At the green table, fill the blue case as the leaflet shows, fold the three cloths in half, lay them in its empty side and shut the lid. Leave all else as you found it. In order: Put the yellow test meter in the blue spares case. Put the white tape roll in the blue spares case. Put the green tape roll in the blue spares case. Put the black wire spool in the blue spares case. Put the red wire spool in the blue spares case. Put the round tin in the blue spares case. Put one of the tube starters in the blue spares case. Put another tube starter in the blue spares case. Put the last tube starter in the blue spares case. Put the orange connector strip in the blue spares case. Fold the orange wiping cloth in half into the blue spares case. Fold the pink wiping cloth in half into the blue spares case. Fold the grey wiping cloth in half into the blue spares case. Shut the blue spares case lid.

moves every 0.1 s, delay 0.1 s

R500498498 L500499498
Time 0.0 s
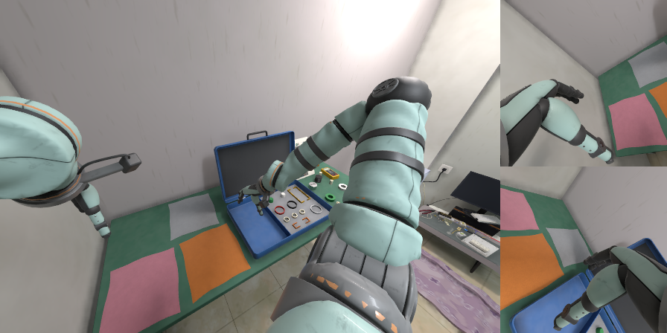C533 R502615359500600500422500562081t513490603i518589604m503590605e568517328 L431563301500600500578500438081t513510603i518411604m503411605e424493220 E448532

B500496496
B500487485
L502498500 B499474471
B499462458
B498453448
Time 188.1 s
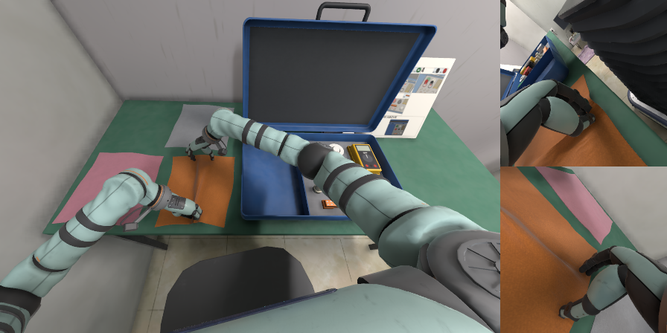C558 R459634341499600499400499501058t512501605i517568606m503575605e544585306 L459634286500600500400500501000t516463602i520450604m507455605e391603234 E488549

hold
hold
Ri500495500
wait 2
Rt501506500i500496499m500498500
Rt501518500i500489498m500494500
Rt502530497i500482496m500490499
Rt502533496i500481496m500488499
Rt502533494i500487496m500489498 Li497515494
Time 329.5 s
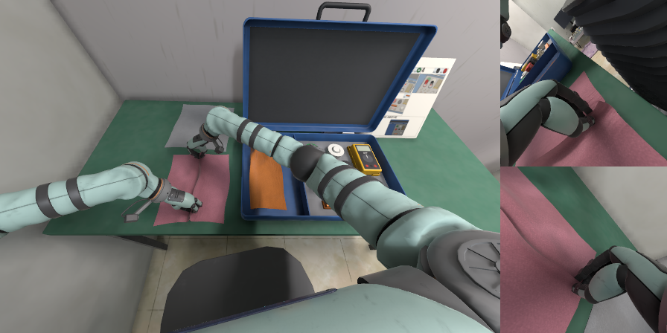C558 R456634343500600500400500501000t513534603i518545605m504548604e539585304 L457634291500600500400500501000t513465602i518454604m503454604e378569253 E488549

hold
Rt501513495
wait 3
R501498499 L500500499
R501497499 L499499499
R501496499 L499498499
R501495499 L500496499
R501494499 L501495499500499500500
R501494499 L501494499i499507497m501503499
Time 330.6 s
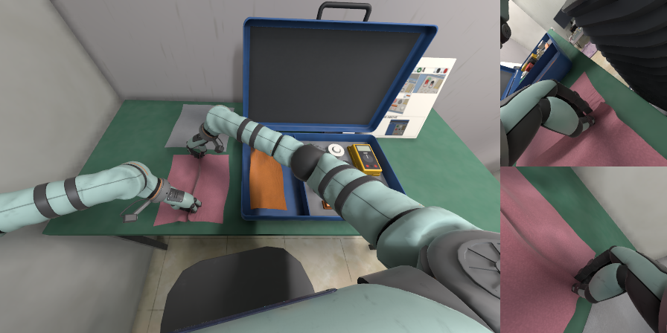C558 R457633343500600500400500501000t513534603i518545605m504547603e540585304 L457633290500600500400500501000t513465602i518454604m503454604e378568252 E488549

R501493499 L500493500
R501492499 L500492500
R502491499 L501491499
R502490499 L501490499
R502490499 L501490499
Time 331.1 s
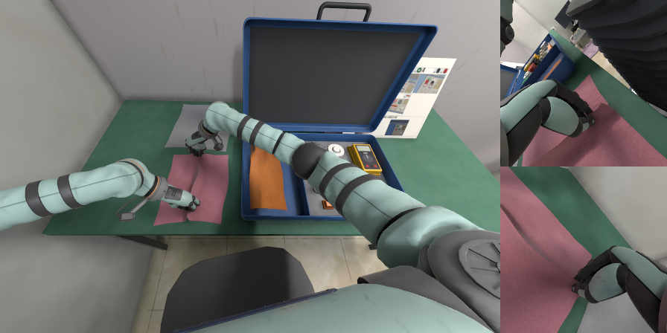C558 R457629343500600500400500501000t513534603i518545605m504547603e541584305 L457630290500600499400500500000t513465602i517454604m504455604e377565252 E488549

R501490499 L501490499
R501490499 L501490500
R501490498 L501490500
R502490498 L501490499
R502492499 L501492499
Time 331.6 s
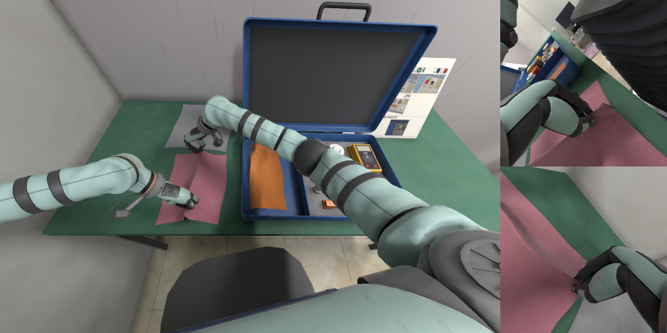C558 R457624343500600500400500501000t513534603i518545605m504547603e542582306 L456625291500600500400500501000t513465602i517454604m504455604e376562252 E488549

R501495500 L501495499
R501496499
hold
hold
R501497499 L501496499
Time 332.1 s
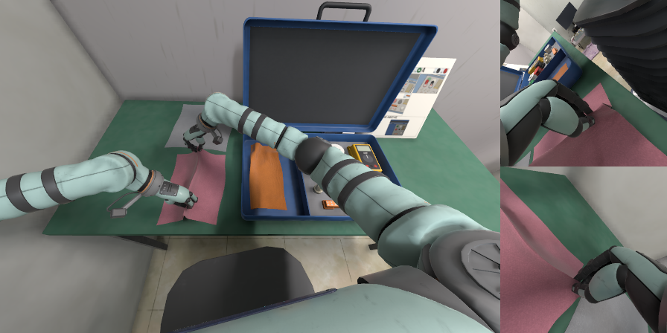C558 R457623343500600500400500501000t513534603i518545605m504547603e542581307 L456623291500600499400500501000t513465602i517454604m504455604e376562252 E488549

R501494500 L501494500
R502490500 L501490500501500501500
R502486500 L502486500
R502484500 L502483500
R502484500 L502483500
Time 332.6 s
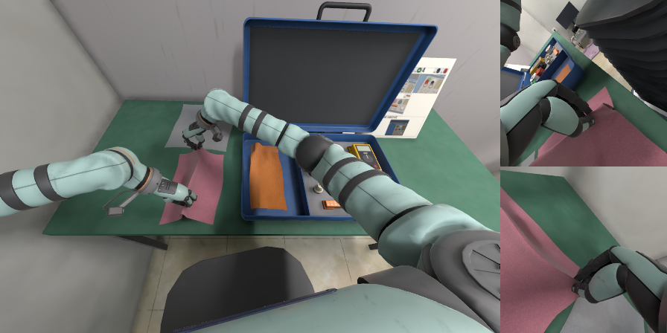C558 R457618344500600500400500501000t513534603i518545605m504547603e543579308 L457619291499600500400499500000t513465602i517454604m504455604e376558253 E488549

R502483500 L502483500
R503483500 L502483501500501500500
R503484501499500500500 L503483501
R503484502 L503484501
R504484502 L503485502
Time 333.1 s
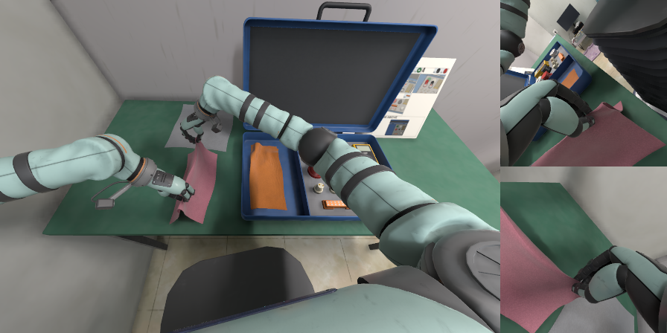C558 R458610344500600500400500501000t513534603i518545605m504547603e543575310 L457610292499600500400499501000t513465602i517454604m504455604e375554254 E488549

R504485502 L504485502
R504486502 L505486502
R504487502 L504487502
R503490501 L503490501
R502493500 L502493501
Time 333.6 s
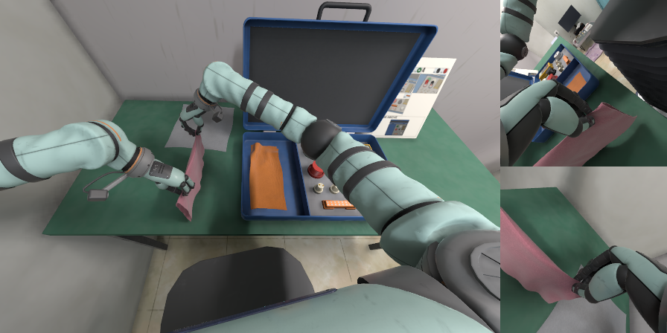C558 R459603346500600500400500501000t513534603i518545605m504547603e544572311 L459603293499600500400499501000t513465602i517454604m504455604e376550256 E488549

R501495499
R501497499 L501498499
hold
hold
hold
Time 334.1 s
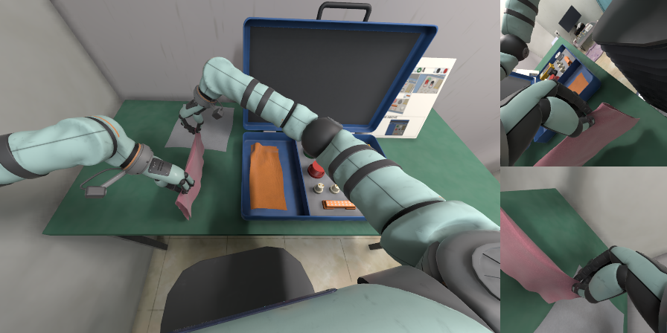C558 R459602346500600500400500501000t513534603i518545605m504547603e544571312 L459602293499600500400499501000t513465602i517454604m504455604e376550256 E488549

hold
hold
hold
hold
hold
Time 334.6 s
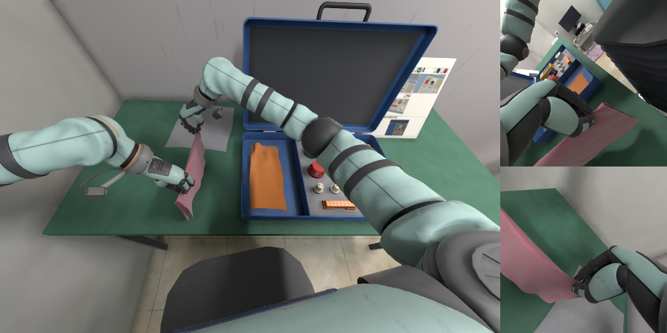C558 R459602346500600500400500501000t513534603i518545605m504547603e544571312 L459602293499600500400499501000t513465602i517454604m504455604e376550256 E488549

hold
hold
hold
hold
hold
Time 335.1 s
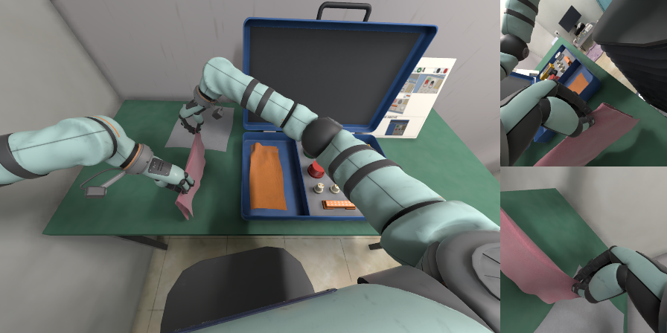C558 R459602346500600500400500501000t513534603i518545605m504547603e544571312 L459602293499600500400499501000t513465602i517454604m504455604e376550256 E488549

hold
hold
hold
hold
hold
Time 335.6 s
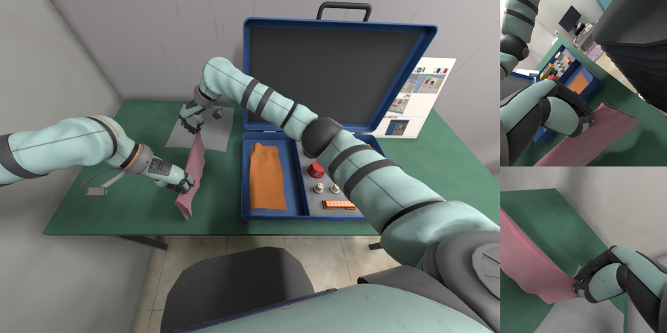C558 R459602346500600500400500501000t513534603i518545605m504547603e544571312 L459602293499600500400499501000t513465602i517454604m504455604e376550256 E488549

hold
hold
hold
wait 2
R504498500 L504499500
R507498501 L507499501
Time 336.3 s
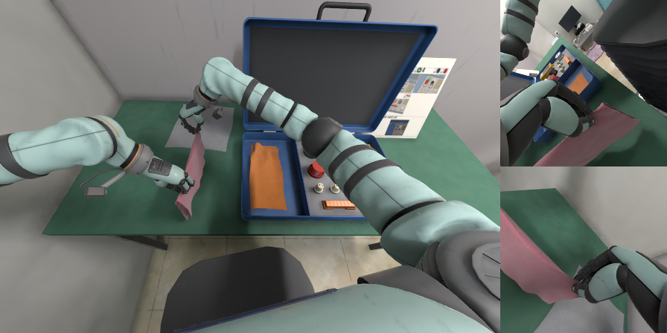C558 R459602346500600500400500501000t513534603i518545605m504547603e545571312 L459602293499600500400499501000t513465602i517454604m504455604e377550256 E488549

R513499503 L512498503
R518499504 L518498505
R523499506501500500500 L524499506500500499500
R528499507 L527500507
R529499506 L528499507
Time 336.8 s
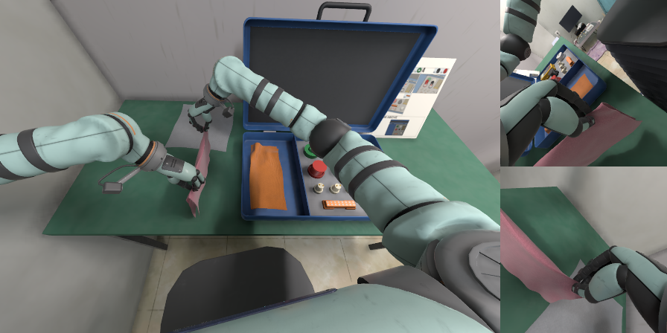C558 R468602349500600501400500501000t513534603i518545605m504547603e553573312 L468602296500600500400500501000t513465602i517454604m504455604e383553265 E488549

R528499506 L528499506
R527499504 L527499504
R527500503 L526500503
R526500503 L526500503
R526500503 L526500503
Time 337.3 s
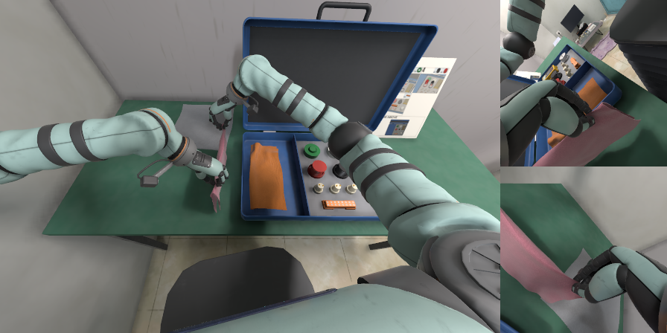C558 R483603352500600501400500501000t513534603i518545605m504547603e565574311 L483603300500600500400500501000t513465602i517454604m504455604e394555276 E488549

R525500503 L526499503
R525500503 L525500503
R524500502 L524501502
R522502501 L522502501
R520504501 L520504500
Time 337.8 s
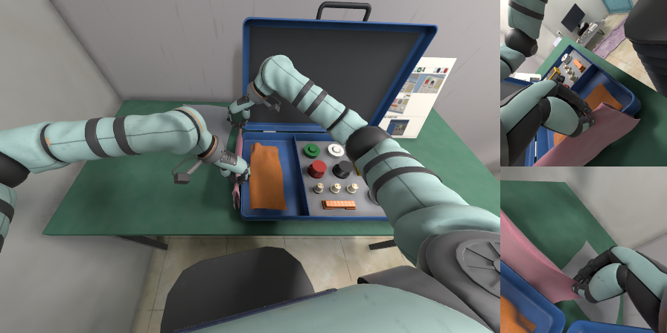C558 R497604354500600501400500501000t513534603i518545605m504547603e575575309 L497604301500600500400500501000t513465602i517454604m504455604e405556284 E488549

R519505500 L519505500
R518505499 L518505500
R518506499 L517505498
R517506498 L517506499
R517506498 L517506499
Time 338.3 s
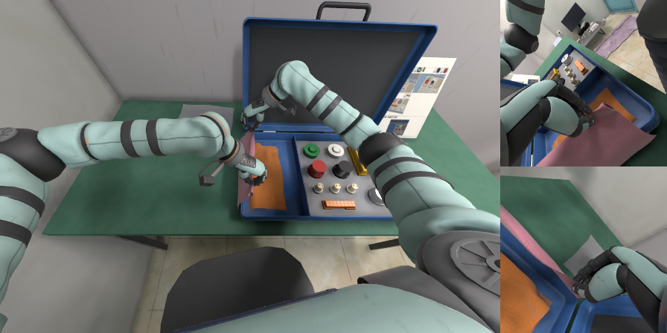C558 R508607354500600501400500501000t513534603i518545605m504547603e582578306 L507607302500600500400500501000t513465602i517454604m504455604e414559288 E488549

R516506499 L516506499
R515507499 L515507498
R514507499 L513507498
R512507499 L512507499
R511507499 L512507499
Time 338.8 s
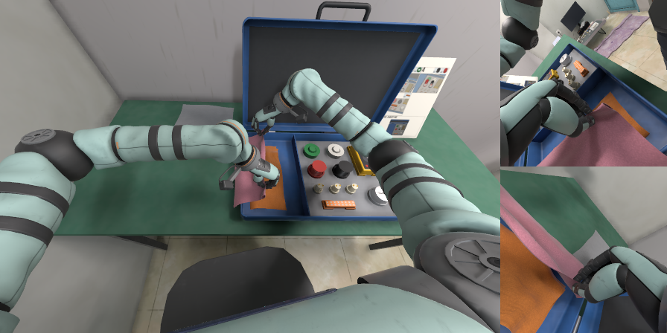C558 R516612354500600500400500501000t513534603i518545605m504547603e588580302 L516612302500600500400500501000t513465602i517454604m504455604e422562290 E488549

R512508499 L511508499
R511507499 L511508498
R510507498 L511508498
R510507498 L510507499
R509507499 L509507499
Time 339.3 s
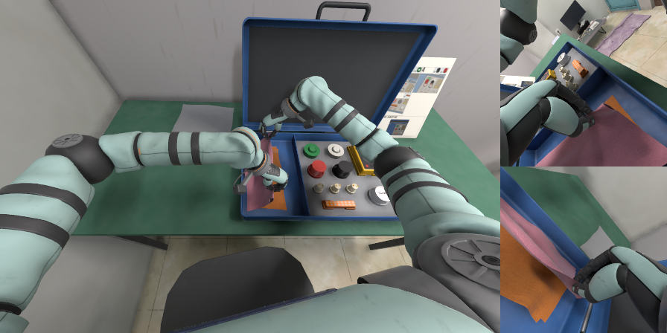C558 R523617354500600501400500501000t513534603i518545605m504547603e591582299 L522617302500600500400500501000t513465602i517454604m504455604e429566290 E488549

R508507499 L508507498
R507507499 L506506499
R507506499 L506506499
R507506499 L506507499
R506506499 L506506498
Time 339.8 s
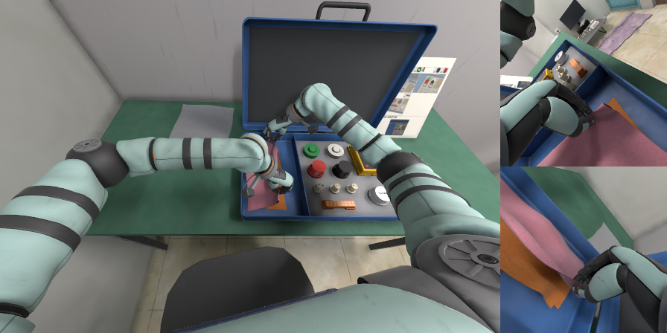C558 R527622354500600500400500501000t513534603i518545605m504547603e593584297 L527622302500600500400500501000t513465602i517454604m504455604e433569290 E488549

R505506498 L506506498
R505505498 L505505499
R504503499 L504503499
R502501499 L502501499
R501500499 L500500499
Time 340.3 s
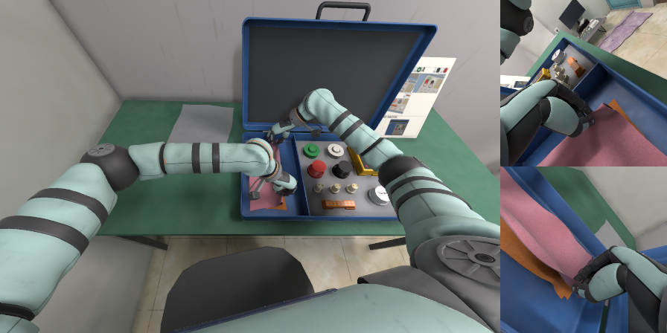C558 R530626354500600500400500501000t513534603i518545605m504547603e594585296 L530625302500600500400500501000t513465602i517454604m504455604e436571290 E488549

L500500499
hold
hold
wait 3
R497498499 L498498498
hold
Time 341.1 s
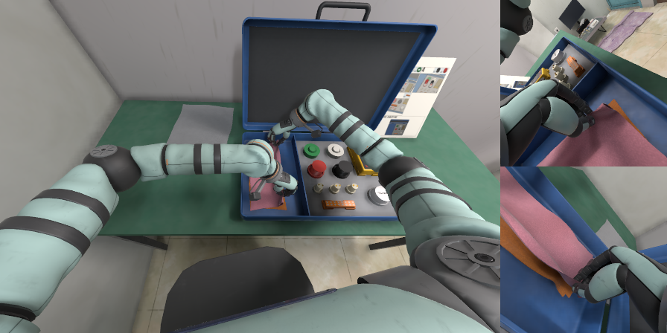C558 R531626354500600500400500501000t513534603i518545605m504547603e594585296 L530626302500600500400500501000t513465602i517454604m504455604e436572290 E488549

hold
hold
R500499498 L500499499
R501500498 L500500499
R502501499 L501501498500499500500
R503502499 L503502498
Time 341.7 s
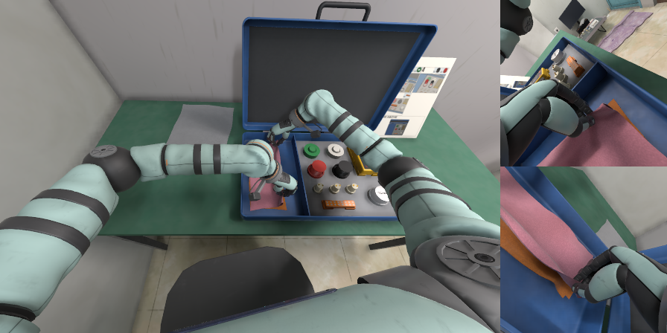C558 R531626354500600500400500501000t513534603i518545605m504547603e594585296 L530626302500600500400500501000t513465602i517454604m504455604e436572290 E488549

R504502498 L504503498
R505502498 L504503499
R504502498 L503502499
R503502499 L503502498
R503502499 L503502498
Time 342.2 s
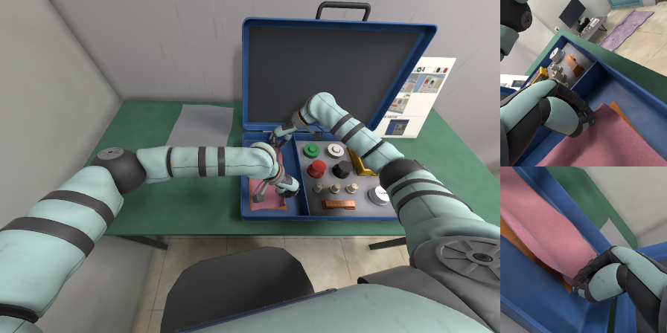C558 R533629354500600500400500501000t513534603i518545605m504547603e595586294 L532628301500600500400500500000t513465602i517454604m504455604e439573289 E488549

R504501499 L503502499
R504501499 L503501499
R503501498 L503501499
L502500499
R501499499 L501499498
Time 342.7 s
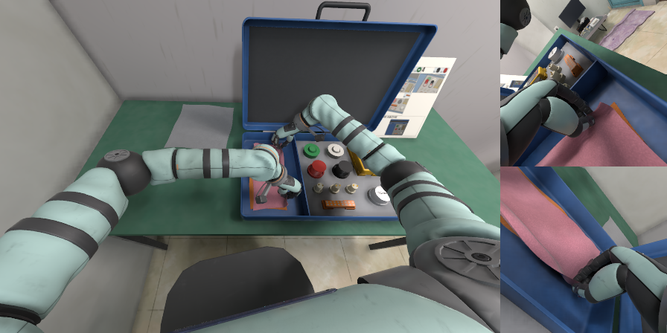C558 R535630354500600500400500501000t513534603i518545605m504547603e596586293 L534630301500600500400500500000t513465602i517454604m504455604e441574289 E488549

L500499498
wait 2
Rt501512495
Rt501505498i500497498m500503501 Lt501497499i500501499m499497500
Rt500490501i500510501m499512502 Lt500511502i500490501m499487502
Rt500480501i500519500m499516502 Lt500521502i500482501m500485501
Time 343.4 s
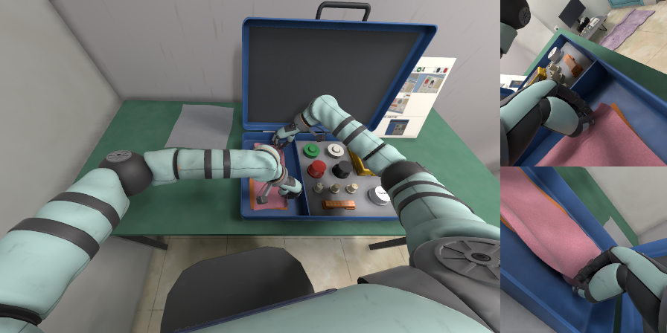C558 R535630354500600500400500501001t513534603i518546605m504549604e596586293 L535630301500600500400500500000t513465602i517453604m504453604e441575289 E488549

Rt500478501i500520500m500515501 Lt499522502i500482501m500485501
Rt500486501i500513500m500509500 Lm500490500
Ri500505500 Lt500506500i500496500m500494500
hold
hold
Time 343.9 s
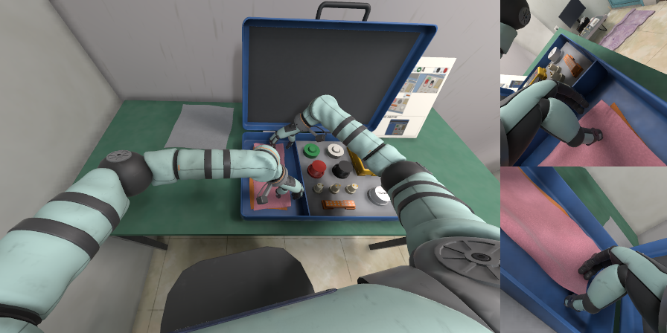C558 R535630354500600500400500501040t513513605i518566605m503566605e596586293 L535630301500600500400500500039t513487604i517434605m504435605e441575289 E488549

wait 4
L500498499
hold
R500498499 L501498499500501500500
R500497499
R500495499499499499500 L500496499
R500493499 L500493499
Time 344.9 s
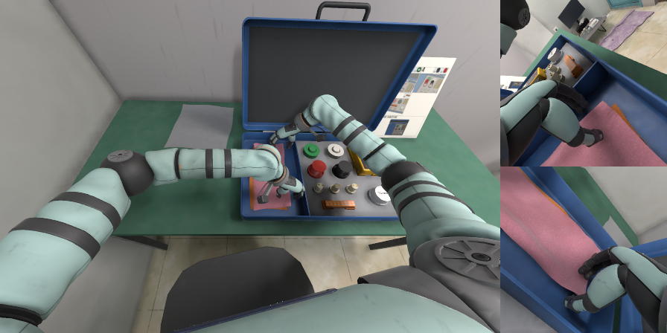C558 R536630354500600500400500500040t513513605i518566605m503566605e595586294 L535630301500600500400500501040t513487604i517435605m504435605e442574289 E488549

R500492499500500500500 L500492499
R500490499 L500490498
R500487498 L499487498
R500485498 L497485499
R498480498 L495481499
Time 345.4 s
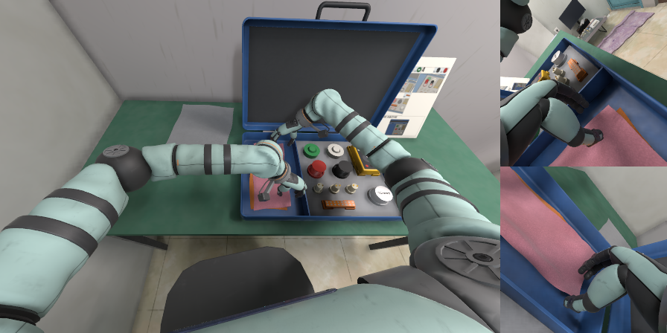C558 R536624354500600500400500500040t513513605i518566605m503566605e597583295 L535624301500600500400500501040t513487604i517435605m504435605e441571290 E488549

R497475497 L492476499
R496473496 L490473499
R496473497 L489472499
R497478497 L491479499
R497486497 L495487499
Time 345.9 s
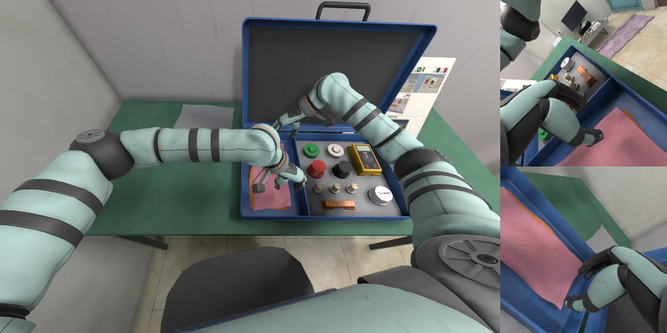C558 R535612353500600500400500501040t513513605i518566605m503566605e599577297 L531612301500600500400500501040t513487604i517435605m504435605e436563292 E488549

R498492499 L498493499
R500497499 L499496499
hold
hold
R499498499 L493499501t500498500i500502500m500502500
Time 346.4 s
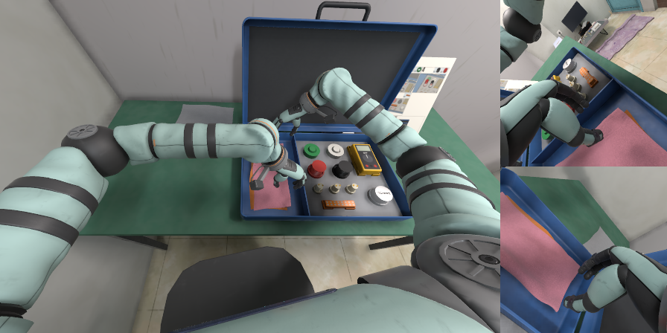C558 R534610352500600500400500500040t513513605i518566605m503566605e599576297 L530610301500600500400500501040t513487604i517435605m504435605e435561292 E488549

L485498504t500495500i500503500m500501500
L474497508t500498500i500502500m500501500
L463497512
L457497515t500501500
L456496516
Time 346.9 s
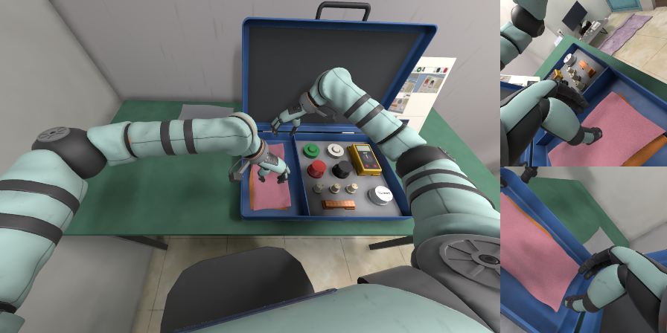C558 R534610353500600500400500500040t513513605i518566605m503566605e599576297 L514609307500600500400500501035t513484604i517437605m504436605e421561290 E488549

L456496516
L456496516
L458498517
L460500519501500500500
L464502521503500500500
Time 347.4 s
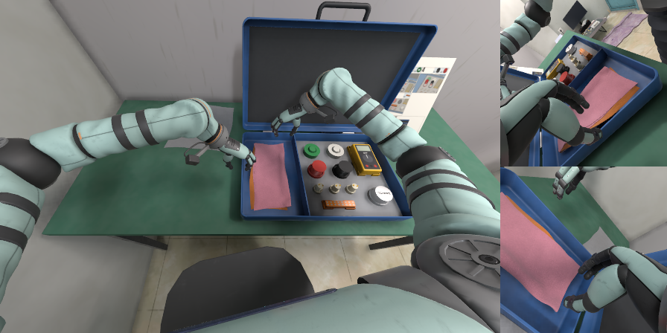C558 R534610353500600500400500500040t513513605i518566605m503566605e600576297 L491608318501600501400501501036t513485604i517437605m504436605e405561283 E488549

L468504523504501500500
L470506525504501500500
L472507527505501500500
L473507527505501500500
L473507527505500500500
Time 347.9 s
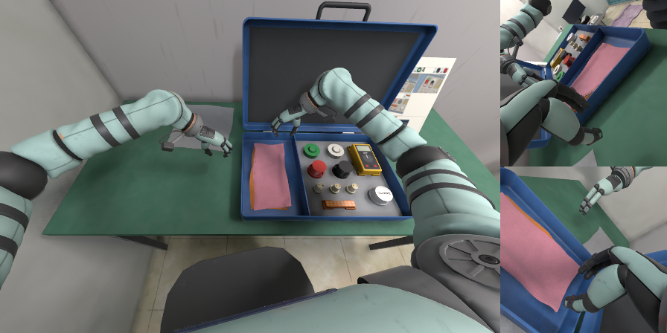C558 R534610353500600500400500500040t513513605i518566605m503566605e600576297 L474612333502600508400501503036t513485604i517437605m504436605e401565280 E488549

L473507527505500500500
L473507526505501501500
L473507526506501500500
L474507526506501500500e508503504
L476507524505500500500
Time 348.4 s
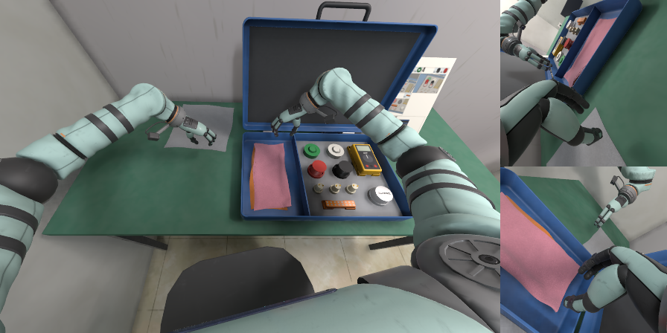C558 R534610352500600500400500500040t513513605i518566605m503566605e600576297 L460617349502598518400502505036t513485604i517437605m504436605e403568280 E488549

L479509522504500500500
L484511518504501501500
L488512514503501501500
L491514510502501501500
L494514508502500501500
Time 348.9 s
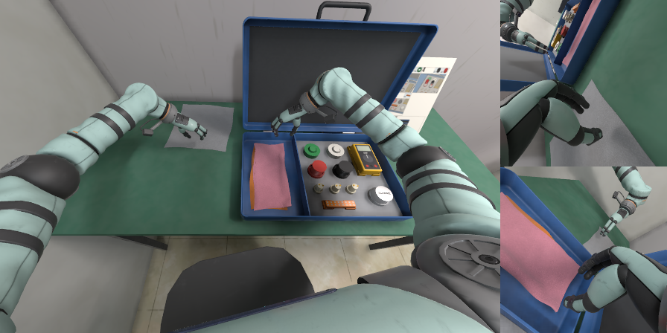C558 R534610352500600500400500500040t513513605i518566605m503566605e600576297 L451625359503597523400501507036t513485604i517437605m504436605e411571283 E488549

L496512505502500500500
L497511502
L498510500
L499507499
L500504498
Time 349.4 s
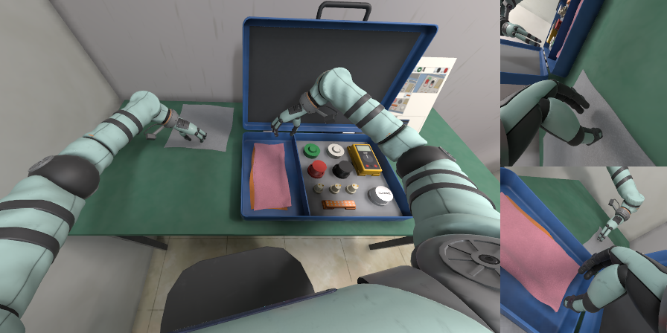C558 R534610352500600500400500500040t513513605i518566605m503566605e600576297 L449631361503597524400501507036t513485604i517437605m504436605e417573285 E488549

L500502498
hold
hold
L500498498
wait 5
L500497497
hold
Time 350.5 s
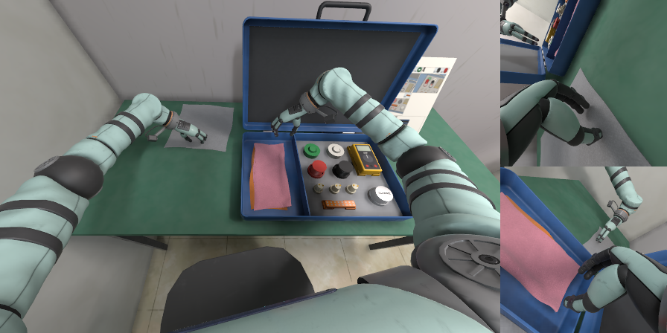C558 R534610352500600500400500500040t513513605i518566605m503566605e600576297 L450632362503597524400501507036t513485604i517437605m504436605e417574285 E488549

L500498497
hold
hold
L500499498
L500500499501501499500
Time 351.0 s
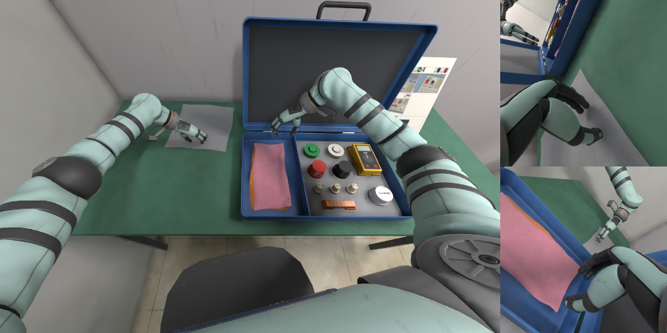C558 R534610352500600500400500500040t513513605i518566605m503566605e600576297 L450633361503597524400501507036t513485604i517437605m504436605e417574285 E488549

L499500499501501498500
L499500498
L500500497
L500500498
hold
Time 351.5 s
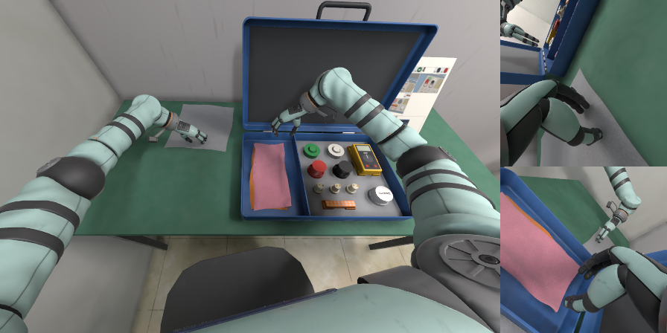C558 R534610352500600500400500500040t513513605i518566605m503566605e600576297 L450633362505597525400503508036t513485604i517437605m504436605e418574285 E488549

Li500499500
L500500498
Li501499500
L500500497
L500500495
L500500492499500500500
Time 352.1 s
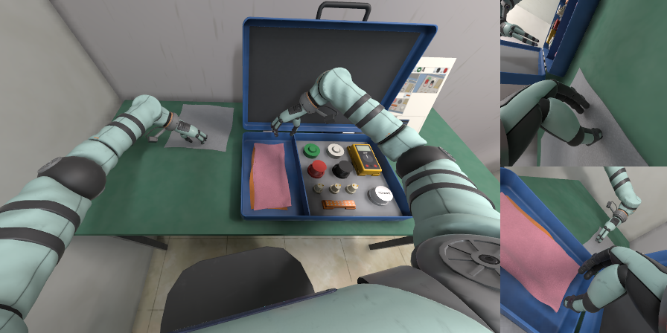C558 R534610353500600500400500500040t513513605i518566605m503566605e600576297 L450633361504597525400502508036t512485604i518437605m504436605e417574285 E488549

L500501489
L501501485499500500500
L501502480498500500500i501498501
L501503477497500500500
L501504475497500500500t503500500
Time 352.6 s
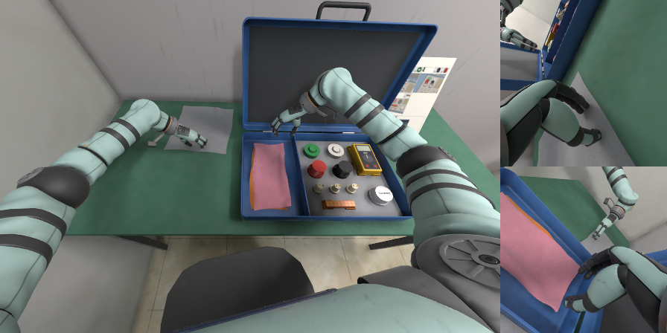C558 R534610352500600500400500500040t513513605i518566605m503566605e600576297 L451634354504597523400503507036t511485604i517437605m504436605e408577279 E488549

L501505474497500501500
L501505473497500501500
L501506472497500500500t504500501
L501506472496500500500t505500501i503497501
L501506472496500501500
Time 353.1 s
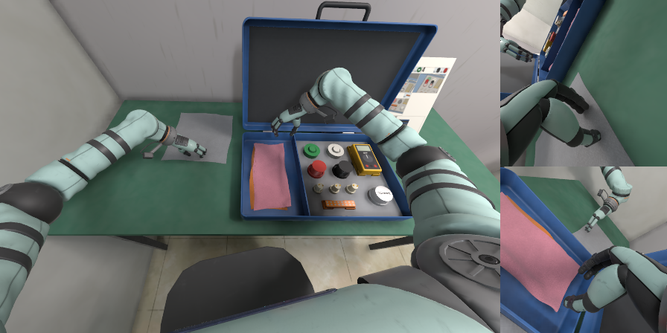C558 R534610353500600500400500500040t513513605i518566605m503566605e600576297 L452634341504598519400503506036t509486604i516438605m504436605e398579272 E488549

L501506471497500501500t508499500i504496500
L501506471496500501500t508499500
L501506471496500501500t509499500
L501506471496500500500t509500500i504497501
L501506471496500500500t510500500
